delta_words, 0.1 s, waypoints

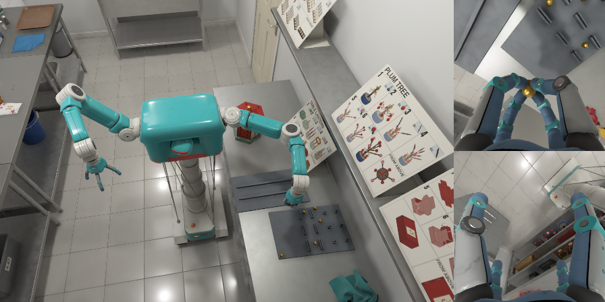R -573 1167 707, 0 100 0, 99 0 17, 126, tips 0 -73 123, 72 0 123, 0 72 123, -72 0 123. L 325 1338 643, -1 100 -1, 100 1 10, 9, tips 0 11 121, 12 0 121, 0 -12 121, -11 0 120. Base. Camera 2451, 0 81 59, 100 0 0

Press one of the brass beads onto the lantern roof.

R right 0 L right 4 up 18 away 2 tipaway 0 close 9t500467468i458500448m500543448r542500450 B500500499
